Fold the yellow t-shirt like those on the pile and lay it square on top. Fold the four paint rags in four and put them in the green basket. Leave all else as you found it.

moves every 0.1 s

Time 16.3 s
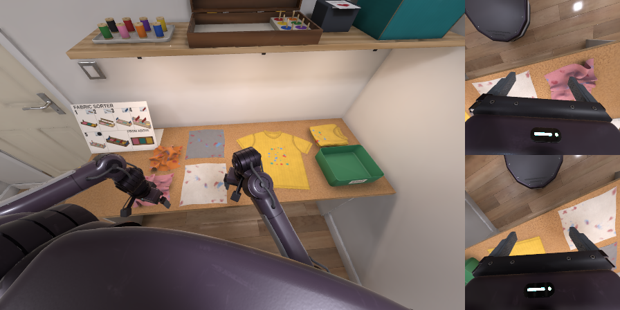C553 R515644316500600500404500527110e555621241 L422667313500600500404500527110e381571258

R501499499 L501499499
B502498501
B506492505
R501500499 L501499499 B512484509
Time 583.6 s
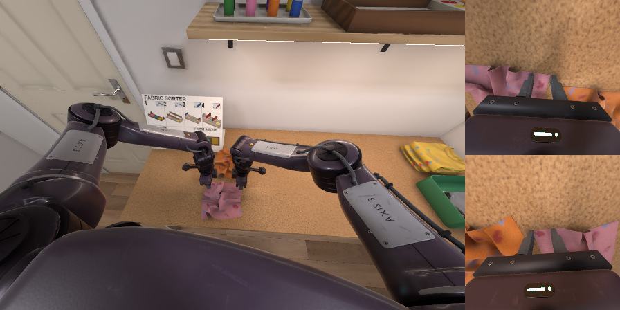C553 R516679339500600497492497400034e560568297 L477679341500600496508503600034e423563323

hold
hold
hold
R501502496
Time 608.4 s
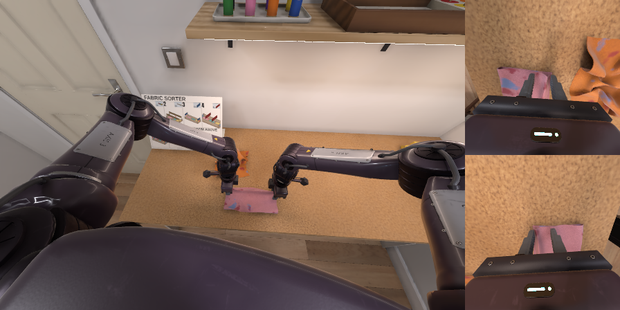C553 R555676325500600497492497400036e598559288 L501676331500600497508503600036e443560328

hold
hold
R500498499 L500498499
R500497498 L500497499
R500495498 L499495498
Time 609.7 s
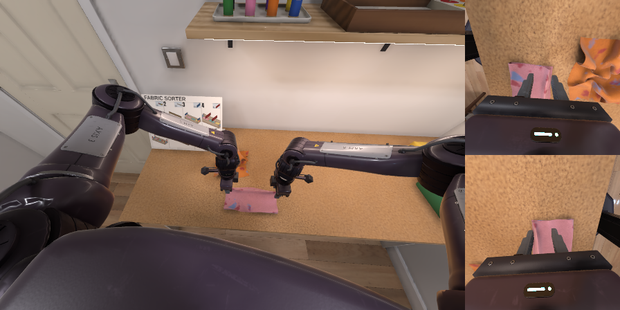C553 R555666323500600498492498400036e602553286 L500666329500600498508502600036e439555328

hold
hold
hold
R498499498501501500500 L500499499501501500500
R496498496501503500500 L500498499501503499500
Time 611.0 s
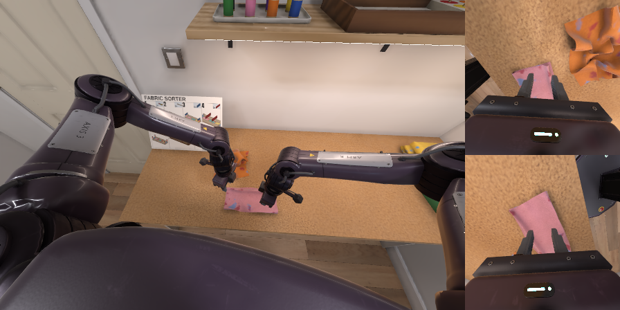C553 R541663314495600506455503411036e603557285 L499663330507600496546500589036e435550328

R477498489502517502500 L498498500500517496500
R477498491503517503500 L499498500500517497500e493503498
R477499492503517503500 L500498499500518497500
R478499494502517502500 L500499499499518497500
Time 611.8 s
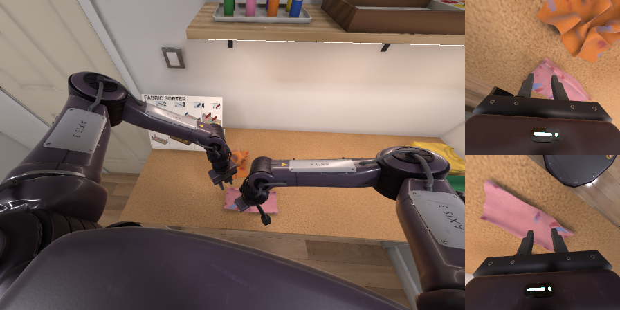C553 R519663310496599516414505450036e591566290 L499663330511599487587497550036e433548327

R478505499502518500500e476515506 L501504499498518499500
R478506498502518501500e474513505 L502505499498517499500
R478506499503517501500 L502507498499517499500e511507503
R478507499503517500500 L502507498499517499500e509511502
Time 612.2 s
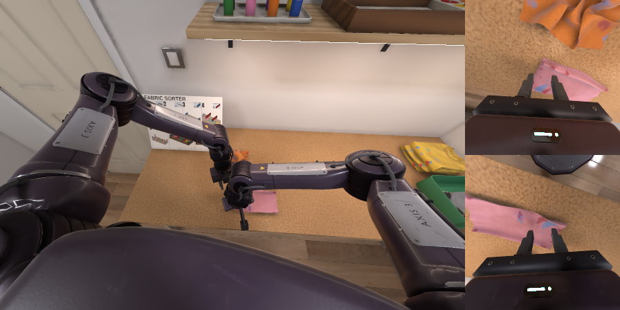C553 R509666310500598520403506475036e580572293 L500666330509598482597496524036e438549328

R479508499502517500500 L502507498498516499500e510511502
R481508499502515500500 L502507499499515499500e511509502
R485506500502512501500 L502507499499512499500e510506501
R489504500501509501500 L503505499499509499500
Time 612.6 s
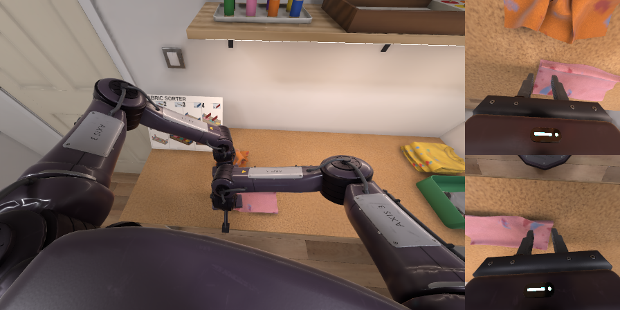C553 R501669310504597522400505496036e569577293 L501670330506597478600495504036e442552329

R493504499501506500500 L502503498499506500500
R495502499501504500500 L501501498500504500500e502506500
Le500505500
L500500499
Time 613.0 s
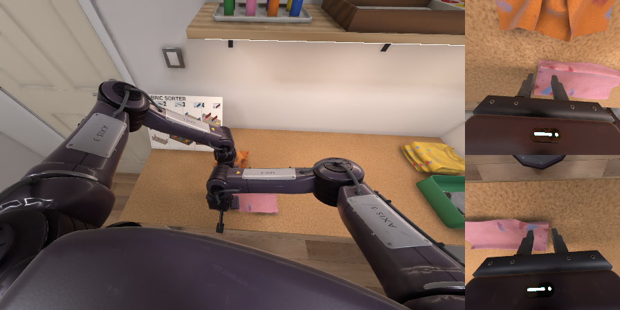C553 R499670310506597522400506501036e565579293 L501670330505597478600494499036e443554329

hold
hold
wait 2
R501500499
R501501499 L500501499
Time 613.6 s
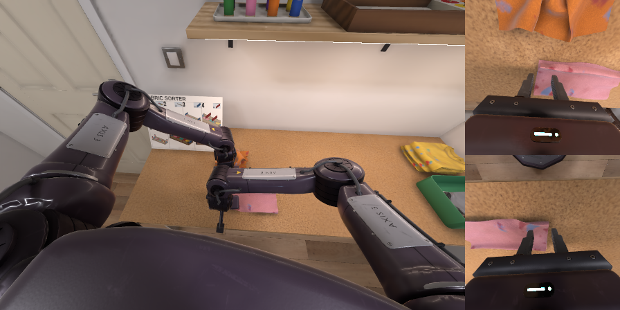C553 R499670310506597523400506501036e565579293 L501670330505597478600494499036e443554329

R501503499500501500500 L501503499
R500504499 L501504498500501500500
R500506499500501500500 L501505498
R501507499 L502507498500501501500
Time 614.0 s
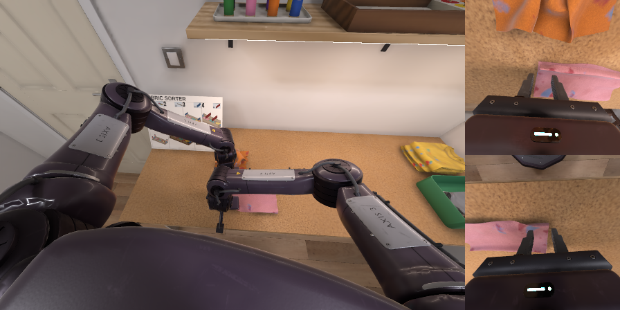C553 R499672310506597522400506503036e564580292 L501672330505597477600494498036e444555329

R501508499500501501500 L502509498500502501500
R501510500500502501500 L502510499500502500500
R501510500501502500500 L502509499500502500500
R500508499501502500500 L501508499
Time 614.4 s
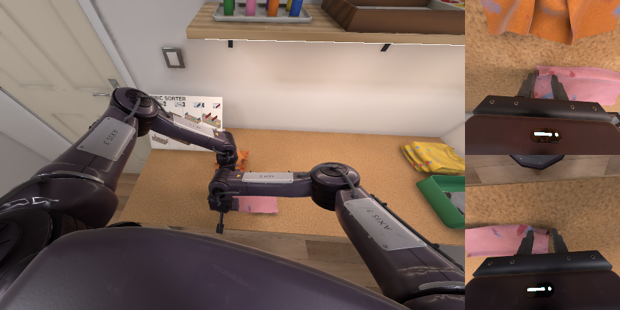C553 R499677311506597522400505505036e564582291 L502677330504597477600495495036e447558329

R500506499 L501506499501501500500
R501505499e502506497 L501504499
R501503499e503508495 L501503498
Re503507496 L501502498
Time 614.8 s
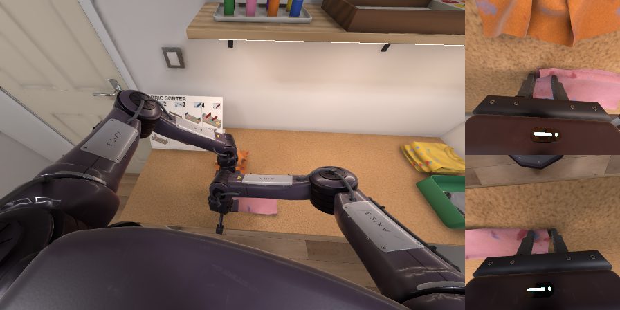C553 R499679311506597523400505506036e564584290 L502679330504597478600495494036e448559329

R501502499
hold
hold
R501502499499501500495 L501502498500501500495
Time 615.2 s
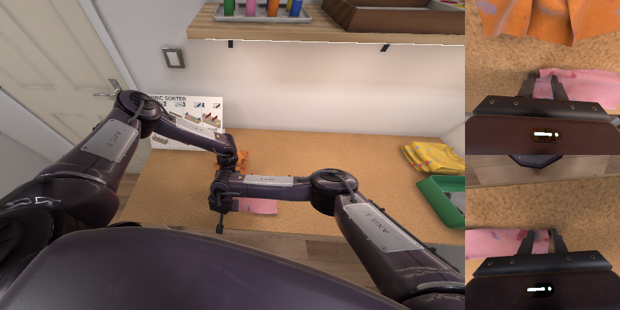C553 R499679311506597523400505506036e565585290 L502679330504597478600495494036e448559329

R502502499
hold
L500502498499500501500
R503501499500500499496 L500502498499500501496
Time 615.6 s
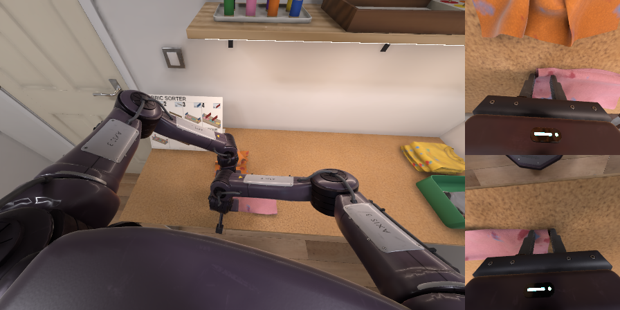C553 R499679311505597522400504507028e565585290 L503679330504597477600494493027e448559329

R504501499 L501502498
R504501499500500499495 L501502498500500501495
R505501499
R505501499500500500495 L501502498500500501496
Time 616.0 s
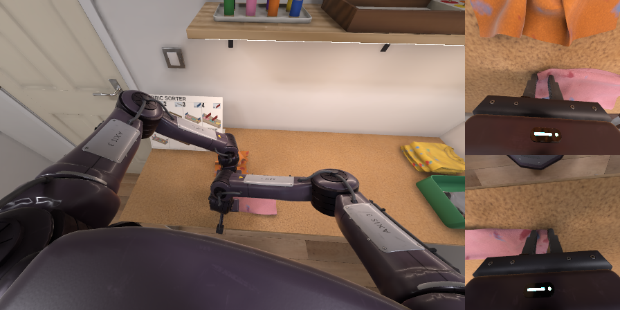C553 R500679311506597522400505507019e565585290 L503678330504597477600494493019e449559329

L502503498
R504502499500500500495 L502503498500499501495
R504502499 L503503498
R503501499500500500496 L502503498500500500496
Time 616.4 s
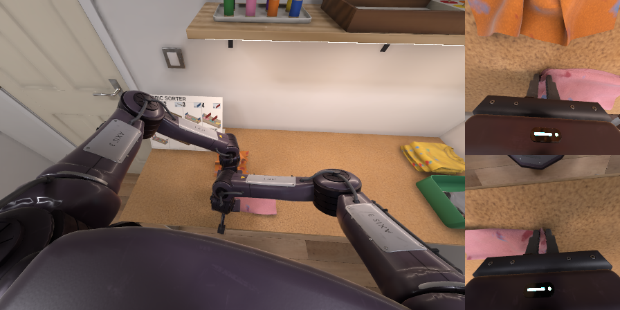C553 R501679311506597522400505507010e566585290 L504678330504597477600495494010e450560329

R504501499 L503503498
R504502499500500500497 L502503499500500500497
L503503499
R504502499 L502503499500500501495
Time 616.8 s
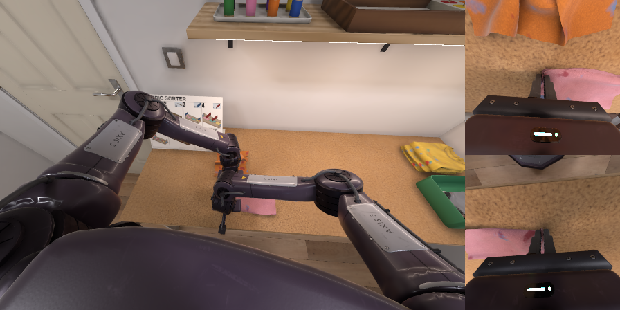C553 R502679311506597523400504507005e567585290 L505678330504597477600495493003e450560329

R505502499 L503503499
R505502499
R505501498 L503503498
hold
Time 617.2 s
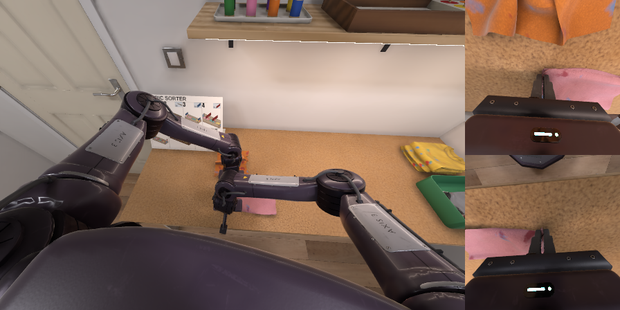C553 R503679311506597523400504507005e569585290 L506678330503597477600496494002e451560329

hold
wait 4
R503500498 L502502499
R503499498 L502500499
R502496498500499500500 L502497499501499499500
